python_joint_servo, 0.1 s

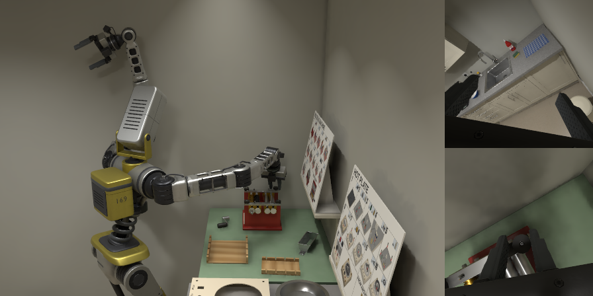R joints 95 24 -93 49 -82 67 -8, 672 -171 1004, 36 24 -90, 55 -84 0, 30. L joints 150 -9 12 42 14 104 120, -21 277 1624, -78 47 -42, 59 31 -75, 110. Torso joints 407. Base. Camera -745 -1627 1806, 58 76 -29, 79 -61 -1
right.servo_j([1.649, 0.420, -1.621, 0.862, -1.437, 1.164, -0.148])
right.gripper.move(0.030)
left.servo_j([2.621, -0.157, 0.203, 0.740, 0.250, 1.819, 2.087])
left.gripper.move(0.110)
torso.move(0.407)
base.move(0.000, 0.000, 0.000)

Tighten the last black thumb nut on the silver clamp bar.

right.servo_j([1.661, 0.502, -1.630, 0.998, -1.453, 1.157, -0.090])
left.servo_j([2.623, -0.157, 0.203, 0.742, 0.250, 1.817, 2.086])
